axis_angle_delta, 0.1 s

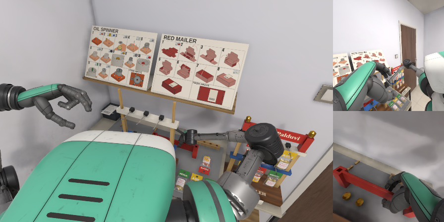R 566 -264 81, 17 30 -94, 87 -49 0, 28, tips 15 25 124, 24 69 125, 6 68 125, -9 40 66, -22 39 59. L 256 108 556, -29 -69 -66, -52 69 -50, 43, tips 15 -18 125, 24 -76 126, 7 -76 126, -10 -40 66, -21 -39 59. Base. Camera -133 -67 841, 80 -12 -59, -13 -99 3

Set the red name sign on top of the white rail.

right position: 0.0 0.0 0.1; gripper: 2.4; thumb: 0.0 0.3 0.0; index: 0.0 -0.2 0.0; middle: 0.0 -0.4 0.0; ring: 0.0 0.0 0.0; little: 0.0 0.0 0.0
left position: 0.0 0.0 0.0; rotation: 0.51 -0.49 -0.71 0.1; thumb: 0.0 0.0 0.0; index: 0.0 0.0 0.0; middle: 0.0 0.0 0.0; ring: 0.0 0.0 -0.1; little: 0.0 0.0 0.0
base: 0.0 0.0 0.0
